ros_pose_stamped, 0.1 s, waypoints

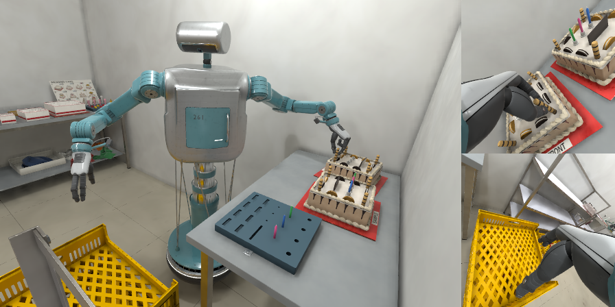R 325 -465 34, 0 0 -100, 100 0 0, 96, tips 15 -12 123, 21 106 124, 4 106 125. L 221 633 114, 0 0 -100, -82 -57 0, 0, tips 16 -36 124, 16 -58 125, 6 -45 62. Base. Camera 1135 -107 506, -90 20 -38, 19 98 5
right_pose: {position: {x: 0.3248, y: -0.4653, z: 0.0343}, orientation: {x: 0.707, y: 0.707, z: 0.000, w: 0.000}}
right_gripper: {position: 0.0960}
right_thumb: {thumb_x: 0.0150, thumb_y: -0.0120, thumb_z: 0.1231}
right_index: {index_x: 0.0212, index_y: 0.1056, index_z: 0.1243}
right_middle: {middle_x: 0.0040, middle_y: 0.1063, middle_z: 0.1253}
left_pose: {position: {x: 0.2208, y: 0.6326, z: 0.1143}, orientation: {x: 0.887, y: -0.462, z: 0.002, w: 0.001}}
left_gripper: {position: 0.0004}
left_thumb: {thumb_x: 0.0160, thumb_y: -0.0363, thumb_z: 0.1242}
left_index: {index_x: 0.0164, index_y: -0.0582, index_z: 0.1255}
left_middle: {middle_x: 0.0065, middle_y: -0.0452, middle_z: 0.0624}
base: {forward: 0.0000, left: 0.0000, turn_left: 0.000}

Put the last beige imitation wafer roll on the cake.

right_pose: {position: {x: 0.3252, y: -0.4652, z: 0.0341}, orientation: {x: 0.707, y: 0.707, z: 0.000, w: 0.000}}
left_pose: {position: {x: 0.2208, y: 0.6325, z: 0.1033}, orientation: {x: 0.887, y: -0.462, z: 0.002, w: 0.001}}
left_gripper: {position: 0.0000}
left_thumb: {thumb_x: 0.0174, thumb_y: -0.0463, thumb_z: 0.1212}
left_index: {index_x: 0.0174, index_y: -0.0494, index_z: 0.1222}
left_middle: {middle_x: 0.0065, middle_y: -0.0452, middle_z: 0.0623}
base: {forward: -0.0001, left: -0.0002, turn_left: 0.000}
